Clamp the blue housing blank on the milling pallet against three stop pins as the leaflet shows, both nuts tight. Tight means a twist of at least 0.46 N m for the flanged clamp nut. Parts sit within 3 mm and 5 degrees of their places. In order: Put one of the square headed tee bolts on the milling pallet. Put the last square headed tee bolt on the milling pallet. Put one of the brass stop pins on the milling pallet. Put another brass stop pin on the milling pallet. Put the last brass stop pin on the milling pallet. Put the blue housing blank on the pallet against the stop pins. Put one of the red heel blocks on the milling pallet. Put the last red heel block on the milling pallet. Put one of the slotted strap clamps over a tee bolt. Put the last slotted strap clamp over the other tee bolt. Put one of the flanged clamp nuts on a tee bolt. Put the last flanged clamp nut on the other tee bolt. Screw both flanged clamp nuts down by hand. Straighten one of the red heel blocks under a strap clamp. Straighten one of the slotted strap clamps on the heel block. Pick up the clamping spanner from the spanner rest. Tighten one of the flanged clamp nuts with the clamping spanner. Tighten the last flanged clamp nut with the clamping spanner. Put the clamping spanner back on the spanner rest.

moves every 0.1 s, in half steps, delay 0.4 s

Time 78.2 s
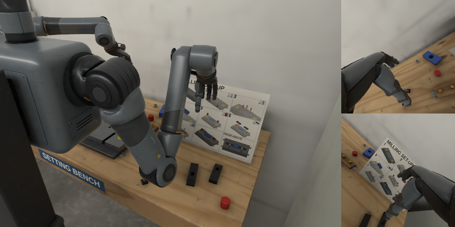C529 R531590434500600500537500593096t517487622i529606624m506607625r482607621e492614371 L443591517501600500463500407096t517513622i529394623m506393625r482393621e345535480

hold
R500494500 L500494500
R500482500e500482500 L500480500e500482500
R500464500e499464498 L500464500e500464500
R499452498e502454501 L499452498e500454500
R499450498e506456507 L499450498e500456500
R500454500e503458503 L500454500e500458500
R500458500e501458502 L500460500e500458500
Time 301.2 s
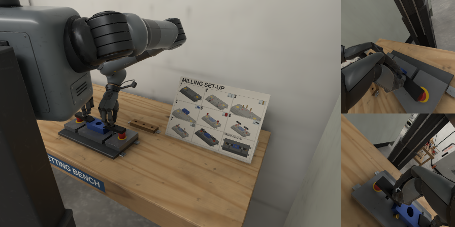C529 R435630464501600500465500406011t517533623i524558625m506562625r487540559e501532449 L398630484501600500443501582010t516469623i525439625m506446623r487460563e321556455

R500498500500564500500t503522492i499488495m500487494r500501499 L498500501502568501500t502479493i499513496m500507497
R500498500500564500500t503524491i499486495m500486494r500501499 L498500501500568500500t503476491i499514495m500508496r500499498
R500498500501556502500e527478478 L500500500500560500500t503478492i499513495r500499499e538490516
R499498502501542502500i499487495 L500500500501546502500t502483495i499511496m500506497r500499499
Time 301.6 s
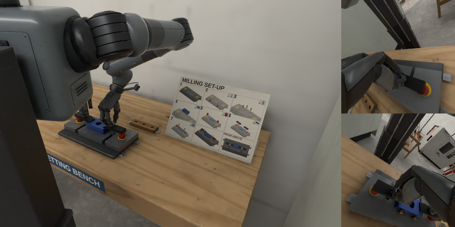C529 R435630464501600501432501426011t517533623i524558625m506562625r487542558e509530443 L398630484501600499481501598009t517469623i525439625m506447623r487460559e331555460

R499498502500526500500 L500500500501530502500r500499499
R499498502502512499500 Lr500499499
hold
hold
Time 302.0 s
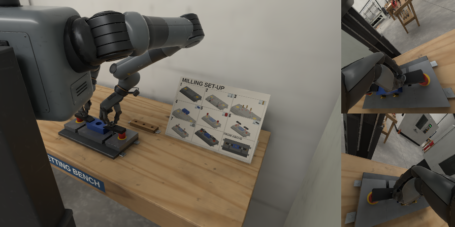C529 R435630463500600500407500462010t517533623i524557625m506562625r486543557e515526439 L398630484501600499528500596009t516468623i525439625m506447624r487458557e338554463

R499498502500498500500t502519493i499491496m500490495 Lt502487496i499509497m500504498
Rt501507498i500497499m500496499 L499500502500498500500t501496499i500503499m500501499
R501498502500496500500t500499500i500501500m500501500 Lt500501500i500499500m500499500
R501498502500494500500t500499500i500501500m500501500 L500500500500494500500t500501500i500499500m500499500
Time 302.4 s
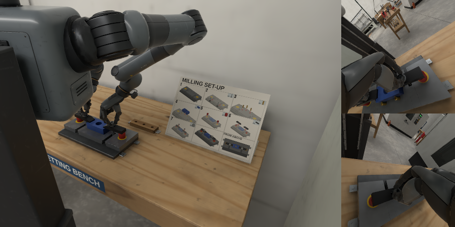C529 R435630463500600500404500471010t517533623i524557625m506561625r486543557e515525438 L398630484500600499537500593009t516469623i525439625m506447624r486457556e339554464

R499500502500482500500t500498500i500501500m500502500 L500500500500480500500t500502500i500498500m500498500
R499500502502464499500t500498500i500501500m500502500 L500500500500464500500t500502500i500498500m500497500
R501500502502442499500t500495500i501506500m500505500r500499502 L498500501499440498500t500505500i501495500m500492500r500501502
R500500500499424498500t500490500i501513499m500509500r500499505e460522534 L498500501499420498500t500509500i501491500m500485501r500501505e447506482
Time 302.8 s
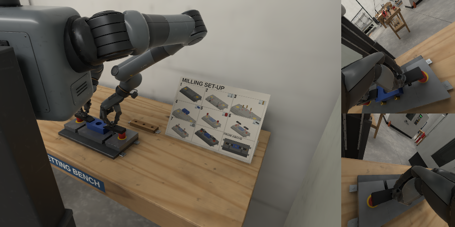C529 R435630463500600500405500469013t517531624i525559625m506563625r486543557e515526438 L397630484500600500536500593012t517470624i525438625m506446624r486457556e339554464

R498500499498414499500t500493500i501514499m500506500r500497506 L496500501500410500500t500506500i501493500r500501505
R498500501498416499500i501507500r500498506e443516541 L498500501500414500500r500501505
R499500498499432498500i500501500r500499505 L499500498499428498500m500497500r500501505
R501500498500450500500i500498500r500500504 L501498498499448498500r500501505
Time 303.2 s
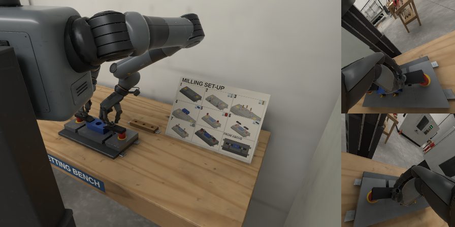C529 R436630464500600501419501441021t517528624i525564625m506566625r487542558e511530442 L398630484500600500501500600020t516474624i525434625m506440624r487458557e332555461

R501500498500472500500i500498500 L501498498500472500500
hold
R502500501 L502502501
hold
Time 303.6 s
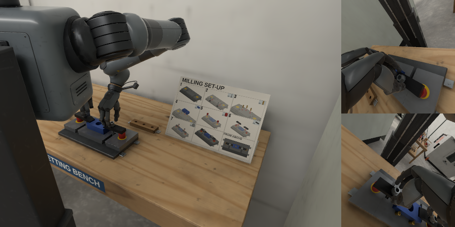C529 R435630464500600501462501407034t517522624i526573625m506571625r487540565e501533449 L397630484500600500446501584033t516479624i526428625m506429625r487459564e320556455

hold
hold
Rt500505500i500495500m500494500 L499498498t500494500i499506500m500505500
hold
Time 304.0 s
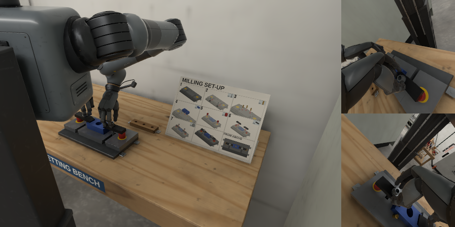C529 R435630464500600501469501405033t517522624i526572625m506571625r487540566e500533449 L398630484500600500440500580033t516479624i526428625m506429625r487460566e320556454

Rt500505500i499495500m500494500 Li499506500m500505500
Rt500504500i499494500m500494499 Lt500496500i499506500m500505500
Rt500504500i499495500m500494500 Lt500496500i499506500m500505500
Rt500504500i499494500m500494500 Lt500496500i499506500m500505500
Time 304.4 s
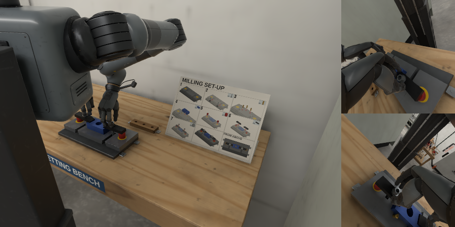C529 R435630464500600501469501405029t517524624i526569625m506568625r487540566e500533449 L398630484500600500440501580028t516476624i526431625m506431625r487460566e319556454

Rt500504500i499494500m500499500 Lt500498500i499506500m500505500
Rt499500500i500499500m500498499 Lt501500500i500501499m500505500
Rt500510497i500495498m500494497r500500499 Lm500505500
Rt502517494i499492496m500490495r500500497 Lm500505500
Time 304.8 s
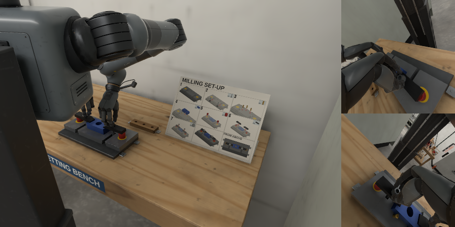C529 R435630464500600501469501405017t517529624i525563625m506562625r487540566e500533449 L398630484500600500440501580017t516471624i525438625m506437625r487460566e319556454

Rt502518494i499491497 Lm500506500
Rt502517494i499491497m500490496r500500497 Lt500493499i500503500m500502499
Rm500490496r500500497 Lt501483495i499507498m500505496r500500498
Rr500500497 Lt502474491i499512496m500508494r500500497
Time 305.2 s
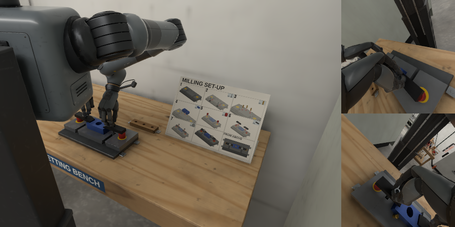C529 R435630464500600501469501405013t517531623i525561625m506561625r487540566e500533449 L398630484500600500440500580015t517472624i525439625m506443625r487460566e319556454

R500498500500510500500r500500497 L500500500500504500500t503474490i499514495m500510494
R500498500500526500500 L500500500500514500500i499515494m500510495r500500497
R500500500500548500500r500501497e532490481 L500500500500528500500r500500497
R500500500500568500500t502518495i499490497m500489496 L502500499500538500500
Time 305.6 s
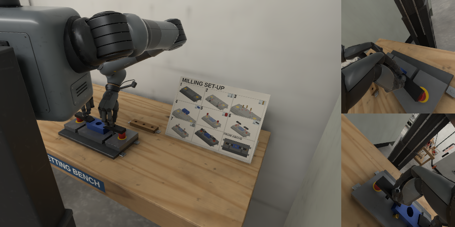C529 R435630464500600501469501405012t517532623i525560625m506560625r487540562e500533449 L398630484500600500440500580010t517469623i525439625m506446624r487459565e319556454

R500500500501580502500t502520493i499489496m500488495r500501498e548482466 L500500500500544500500r500500497
R500500500501584502500t503523492i499487496m500487494r500501499 L500500500500548500500
R500500500500584500500t503524491i499487495m500486494r500501499 L500500500502548499500
R500500500502584499500r500501499e532462472 L500500500502546501500r500499498e532490518
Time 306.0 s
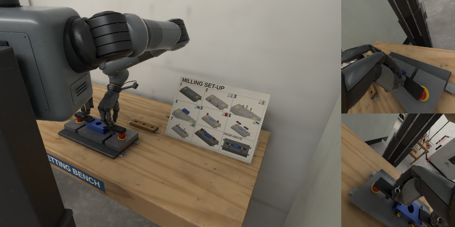C529 R435630464501600500445501416012t517532623i525560625m506560625r487541559e506532445 L397630484501600499452501588009t517468623i525439625m506446623r487459562e324556457

R501500502502574499500r500501499 L498500501501540502500
R501500502501552502500e501458498 L499500502500528500500
R503500503501538502500e496472501 L501500502500522500500i499516494m500509496r500499499
R501500502500532500500e516504483 L501500502500520500500
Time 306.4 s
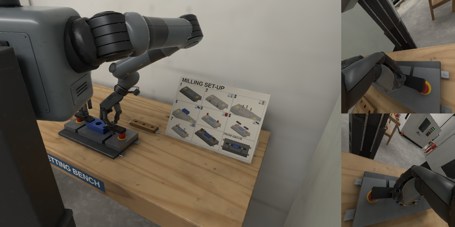C529 R435630464501600500407501464011t517532623i525560625m506560625r487542557e515525438 L397630484501600500485500599008t517468623i525439625m506446623r487459559e331555461

R498500501500532500500 L498500501501518502500
R498500499501538502500t502521492i499489496m500489494 L500500500501520502500
R500500500500550500500t502517494i499491497m500491495 L500500500500528500500
R502500499502558499500t502519494m500490495 L498500501500532500500
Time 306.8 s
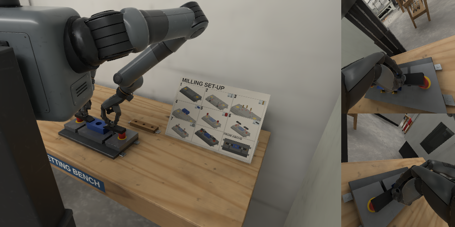C529 R435630464500600500400500502011t517532623i525560624m506559625r486543556e517521436 L397630484501600500507500600008t517468623i525439625m506447624r487458557e335555462

R500500500502568499500t503521492i499489496m500488495 L498500501502538499500
R500500500502578499500t503524491i499488496m500487494 L500500500502542499500
R501500502502584499500e496590433 L500500500501546502500e522488511
R501500502502584499500 L501500502501546502500e521470515
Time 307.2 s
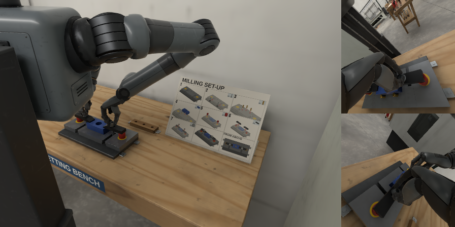C529 R435630464501600500406501534011t517532623i525560624m506560625r486543556e527539420 L397630484501600499525501597008t517468623i525439625m506447624r487458557e338554463

R501500502502586499500i499487495 L501500502500546500500
R501500502502584499500 L499500502502546499500e513480509
R501500502502584499500 L501500502502548499500e516472512
R501500502502584499500 L501500502502546499500e516466514
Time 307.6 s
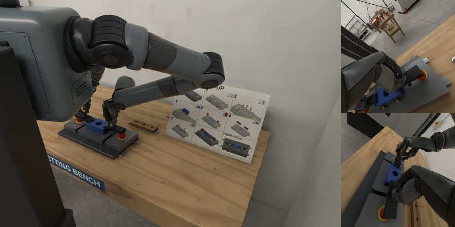C529 R435630464501600500440500580011t517533623i525560625m506560625r486543556e527558406 L397631484500600499555500584008t517468623i525439625m506447624r487458557e342551466

R501500502502584499500 L501500502500546500500
R501500502500584500500e421570499 L501500504500546500500
R502500501499570498500 L501500504502540499500
R502500501499552498500 L501500504502530499500
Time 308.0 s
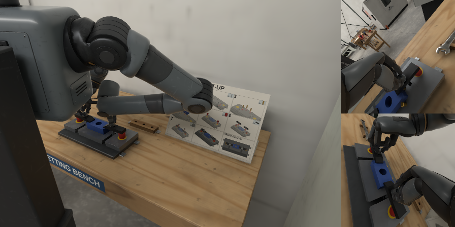C529 R436631464500600501500499600011t517532623i525560625m506560625r486543556e516576401 L397631484500600500581500559008t517468623i525439625m506447624r487458557e346545468

R502500499500532500500t502519493i499489496m500489495 L503500503500516500500
Rt502516495i499491497m500490496
L503500503502500499500
Rt502517494 L501500504502500499500
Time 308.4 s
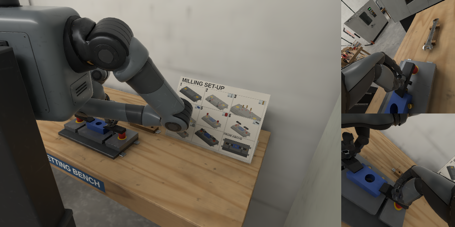C529 R436631464500600501554499584011t517532623i525560625m506560625r486543556e501588400 L397631484500600500595500531008t517468623i525439625m506447624r487458557e346543469

R501500502
hold
hold
Lt502476491m500508496r500499499
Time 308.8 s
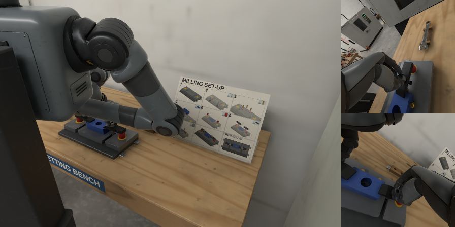C529 R436631464500600501562499579011t517532623i525560625m506559625r486543556e499589400 L397631484500600499597500526008t517468623i525439625m506446624r487458557e347543469

R503500503
hold
R503500503t502519494i499490497m500490495
Rt502522492i499489496m500489494
Rt502525491i499488496m500488494
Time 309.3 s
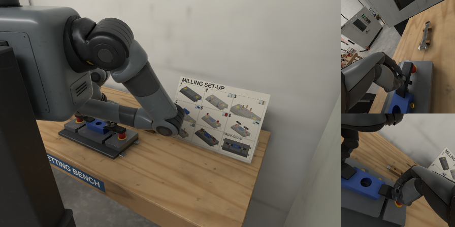C529 R436631464500600501561499579011t517532623i525560625m506559625r486543556e500589400 L397631484500600499597500526008t517468623i525439625m506446624r486457557e347543469

Rt501517495i499492497m500492496 Lt501484495i499511496m500506497
Rt500504499i500498499m500498499 Lt500496499i500503499m500501499
R502500501499498498500t500499500i500501500m500501500 L501500504502496499500t500501500i500499500m500499500
Rt500499500i500502500m500502500 Lt500501500i500498500m500499500
R502500501500492500500t500499500i500502500m500502500 L501500502500490500500t500502500i500498500m500498500
R501502502500474500500t500498500i500503500m500503500 L501500502500472500500t500502500i500498500m500498500
R501502502500450500500t500494500i501508500m500509500r500499502e556460507 L501500502500448500500t500506500i501494500m500490500r500501502
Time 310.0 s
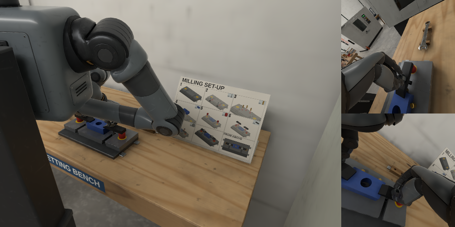C529 R436631464500600501561499579013t517530623i525560625m506559625r486543556e500589400 L397631484500600500597500526010t516469623i525438625m506446624r486457556e347543469

R501500502500420500500t500490500i501509500m500510500r500498506 L501500502500418500500t501509500i501491500m500482500r500502506
R500500500498400501500t500493500r500497507 L500500500500398500500t501506500i501494500m500483500r500503506e479514493
R499500498498392501500r500498506 L499502498499390498500m500492500r500502507
R499498496499392502500t500501500r500500505e573392517 L499500498499392498500m500500501r500501505
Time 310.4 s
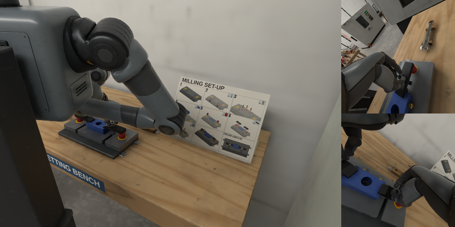C529 R436631464501600500549499587019t517527624i525563625m506562625r486543556e506585401 L397630484500600500592500540016t516471623i525436625m506443624r486457556e346544468

R497498497499390502500t500502500 L497500497498392499500m500502500
R498498499499394502500 L498500499498394499500m500502500r500500502e431504478
R498498501499406502500r500500501 L498500501499404498500
R500498500499416502500 L500498500499416498500
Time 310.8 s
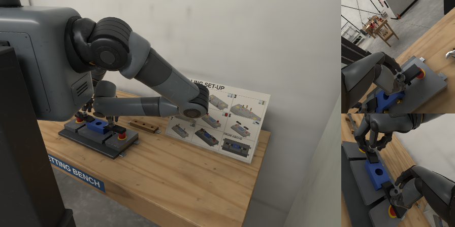C529 R436631465502600500478500597035t517520624i526571625m506571625r487540564e524565403 L398631484500600500540500592034t517478623i526428625m506426624r487460564e339548466

R500498500499430502500 L499500498499430498500
R501496502499448502500e478420571 L499500498499448498500
R500498500498462501500 L499500498499462498500
R499500498498466501500 L502498499500466500500e473490487
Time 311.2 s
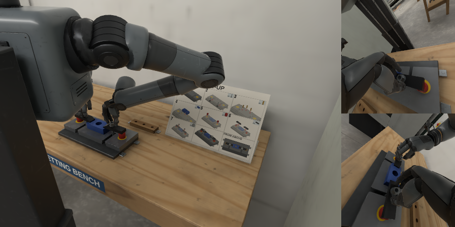C529 R436631464501600501417501556033t517522624i526571625m506572625r487540566e528544415 L397630484500600500467500594033t517478623i526428625m506428625r487460566e325548461

R499500498500466500500 L502498499500466500500
R502500501499466498500e444426566 L500500500500466500500e486496494
R501500504499464498500e455456548 L499502498500464500500
R498500501499454498500 L498500499501454498500
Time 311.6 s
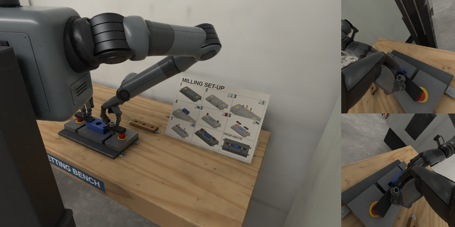C529 R435631464500600501402500521033t517522624i526571625m506572625r487540567e523529429 L397630484501600499434501575033t517478623i526428625m506429625r487460567e318548457

R496498495498442499500e507558494 L499500498502444499500
R501496496498436501500 L501500498500438500500
R503498497500432500500 L502500499500432500500
R500500500500428500500 L500500500500428500500e464504460
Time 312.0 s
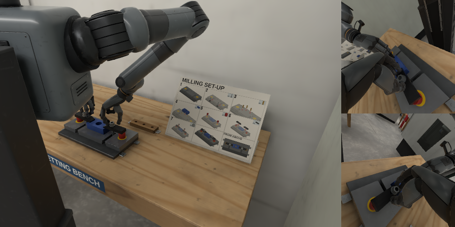C529 R435631465500600501400500494033t517522624i526571625m506572625r487540567e515521438 L398631484500600499416501554033t517478623i526428625m506429625r487460567e312546453

R498502501499426498500 L500500500499426498500e464530448
R498500501499424498500 L499500498499424498500
R500500500499422498500 L499500498500422500500
R502500501499418498500 L502500499502416499500
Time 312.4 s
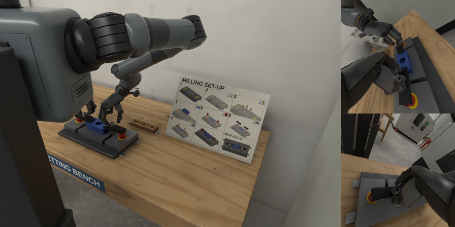C529 R436630464500600501415500448033t517522624i526571625m506572625r487540567e513531440 L398630484500600500400500508033t517478623i526428625m506429625r487460567e304545447

R502500501499408498500e434504539 L502502501502406499500
R500500500500400500500 L501502502502398499500
R500500500502416499500 L497500505502412501500
R500500500501440498500e463496517 L497500503501436502500
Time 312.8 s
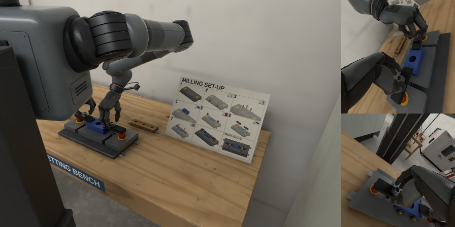C529 R435630464500600500458500409033t517522624i526571625m506572625r487540567e502535448 L398630484501600499412500452033t517478623i526428625m506429625r487460567e299558433

R502500501499468498500 L499502502501464502500
R502502501500488500500
hold
hold
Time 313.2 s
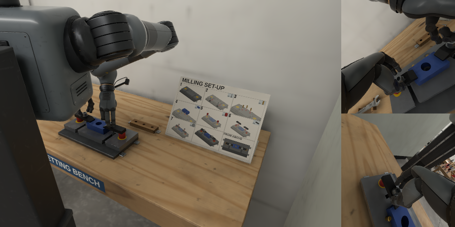C529 R435630464500600501522501402033t517522624i526571625m506572625r487540567e491535454 L398630484502600500460501408033t517478623i526428625m506429625r487460567e307577422

hold
hold
R499498498
R499498496
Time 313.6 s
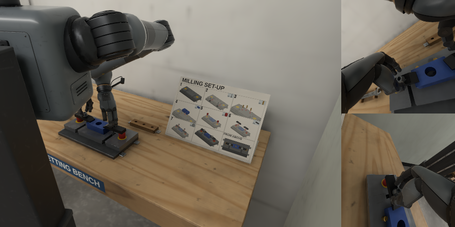C529 R436631464500600500531501405033t517522624i526571625m506572625r487540567e490535454 L398630485501600500470501405033t517478623i526428625m506429625r487460567e308578421

R499500498
hold
hold
hold
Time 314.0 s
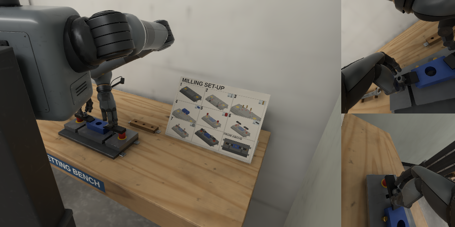C529 R435630464500600501531501405033t517522624i526571625m506572625r487540567e490535454 L398630485501600500470501405033t517478623i526428625m506429625r487460567e308578421

Rt499505500i500495500m500494500 Lt500495500i499506500m500505500
hold
Rt500505500i500495500m500494500 Li499506500m500505500
Rt500505500i499495500m500494500 Lt500496500i499506500m500505500
Rt500504500i500495500m500494500 Li499506500m500505500
Rt500504500i499495500m500494500 Lt500497500i499506500m500505500
